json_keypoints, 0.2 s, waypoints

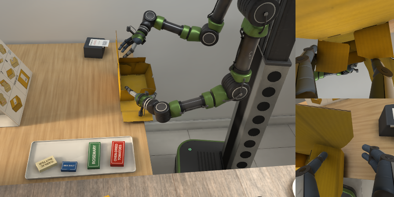R 614 -155 128, 66 30 -69, 26 -95 -17, 86, tips 0 -53 146, 12 50 146, -12 51 146. L 501 92 55, 18 -92 -34, 95 7 32, 126, tips 0 75 145, 12 -74 146, -12 -75 146. Base. Camera 462 1388 1096, 0 -77 -64, -100 -4 5
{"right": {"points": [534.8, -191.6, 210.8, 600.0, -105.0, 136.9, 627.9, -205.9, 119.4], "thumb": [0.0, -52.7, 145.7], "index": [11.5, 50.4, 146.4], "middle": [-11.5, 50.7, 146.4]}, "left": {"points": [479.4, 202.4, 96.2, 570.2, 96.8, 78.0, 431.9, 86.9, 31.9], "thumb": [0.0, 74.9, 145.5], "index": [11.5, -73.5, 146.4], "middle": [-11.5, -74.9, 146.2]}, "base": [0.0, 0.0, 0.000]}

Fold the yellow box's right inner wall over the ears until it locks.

{"right": {"points": [528.2, -169.8, 199.7, 598.8, -94.1, 125.6, 612.6, -175.0, 104.5], "thumb": [0.0, -37.4, 145.2], "index": [11.5, 37.5, 146.3], "middle": [-11.5, 37.8, 146.4]}, "left": {"points": [465.5, 186.7, 88.2, 565.5, 94.7, 63.3, 436.4, 65.4, 28.7], "thumb": [0.0, 65.0, 149.4], "index": [11.5, -74.1, 146.3], "middle": [-11.5, -73.2, 147.1]}, "base": [-0.1, -0.1, 0.000]}
